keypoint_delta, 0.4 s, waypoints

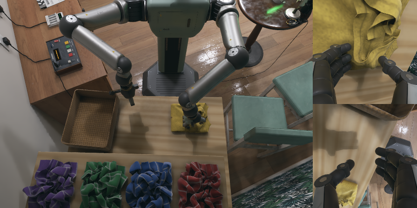R -173 1112 487, 0 100 -1, -32 1 95, 41, tips 0 -30 145, 23 29 147, 0 29 147, -23 29 147. L 192 1222 374, 22 97 0, 97 -22 -3, 53, tips 0 36 145, 23 -35 147, 0 -34 146, -23 -35 146. Base. Camera 2008, -2 93 38, 100 3 0

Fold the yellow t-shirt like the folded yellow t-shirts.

R499500500502499495499500503t500500500i500500500m500500500r500500500 L500504501491502501509497500t500495500i500505500m500505500r500505500 B500500500
